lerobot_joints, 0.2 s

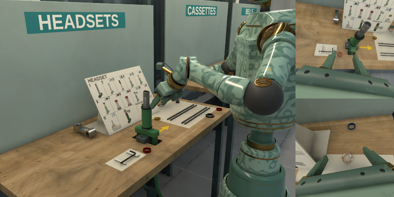R joints 12 46 -23 101 33 -68 -111, 512 -397 858, 65 -18 -74, -28 -96 -1, 110. L joints 44 64 -48 128 77 -69 -141, 462 214 1024, 52 -39 -76, -61 -79 -1, 52. Torso joints 381. Base. Camera 355 1162 1349, 15 -94 -30, -99 -15 -1
{"right_j1.pos": 12.3, "right_j2.pos": 45.7, "right_j3.pos": -23.1, "right_j4.pos": 101.1, "right_j5.pos": 32.7, "right_j6.pos": -67.6, "right_j7.pos": -111.4, "right_grip.pos": 100, "left_j1.pos": 44.3, "left_j2.pos": 64.2, "left_j3.pos": -48.0, "left_j4.pos": 128.0, "left_j5.pos": 76.6, "left_j6.pos": -69.3, "left_j7.pos": -141.2, "left_grip.pos": 47, "t1.pos": 381.2, "forward.pos": 0.0, "left.pos": 0.0, "turn_left.pos": 0.0}

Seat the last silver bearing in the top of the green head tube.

{"right_j1.pos": 12.3, "right_j2.pos": 44.7, "right_j3.pos": -23.7, "right_j4.pos": 99.1, "right_j5.pos": 30.9, "right_j6.pos": -65.9, "right_j7.pos": -111.4, "right_grip.pos": 64, "left_j1.pos": 44.3, "left_j2.pos": 64.2, "left_j3.pos": -48.0, "left_j4.pos": 128.0, "left_j5.pos": 76.6, "left_j6.pos": -69.4, "left_j7.pos": -141.2, "left_grip.pos": 47, "t1.pos": 381.2, "forward.pos": 0.0, "left.pos": 0.0, "turn_left.pos": 0.0}
